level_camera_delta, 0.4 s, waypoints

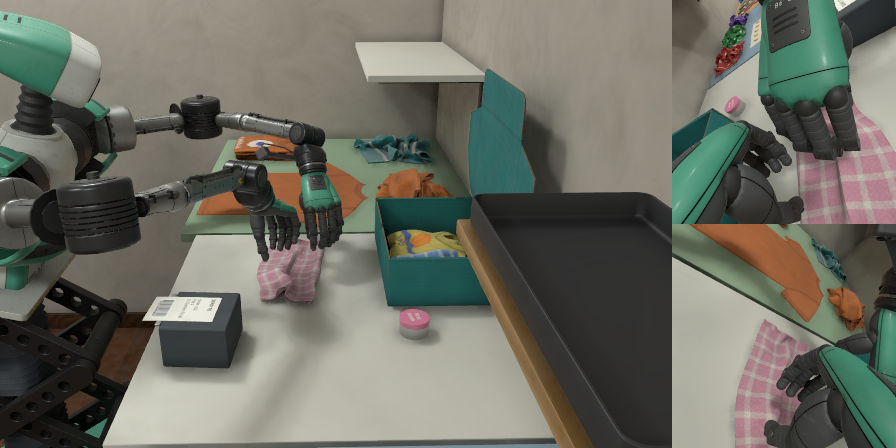R -135 553 1154, 5 100 0, 31 -1 95, 36, tips 15 22 124, 21 72 125, 4 72 125, -12 73 122, -27 75 109. L -49 553 1203, -1 100 -1, -27 0 96, 36, tips 15 -21 124, 21 -72 125, 4 -72 125, -12 -73 122, -28 -75 109. Base. Camera 1418, 0 40 92, 100 0 0

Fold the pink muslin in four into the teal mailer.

R498520524499474498501t500500500i500501500m500500500r500500500l500500501 L502520477500528499501t500500500i500500500m500500500r500500500l500500500 B500500500
